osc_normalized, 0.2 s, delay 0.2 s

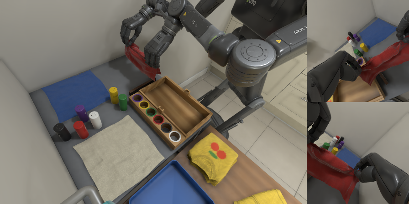R 546 -180 182, 32 13 -94, 87 36 35, 0, tips 18 47 121, 21 60 126, 3 53 124, -13 50 122, -27 52 109. L 477 -19 184, -5 -5 -100, -93 -37 7, 0, tips 17 -46 121, 18 -59 126, 4 -53 123, -13 -51 122, -27 -53 109. Base. Camera 675 500 608, -25 -57 -78, -95 30 8

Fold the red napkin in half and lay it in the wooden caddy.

[-0.061, 0.127, 0.000, -0.010, 0.053, -0.007, 1.00, 0.000, 0.000, 0.000, 0.000, 0.000, 0.000, 0.000, 0.000, 0.000, 0.000, 0.000, 0.000, 0.000, 0.000, 0.000, -0.063, 0.128, 0.000, -0.032, 0.064, 0.000, 1.00, 0.000, 0.000, 0.000, 0.000, 0.000, 0.000, 0.000, 0.000, 0.000, 0.000, 0.000, 0.000, 0.000, 0.000, 0.000, 0.000, 0.000, 0.000]
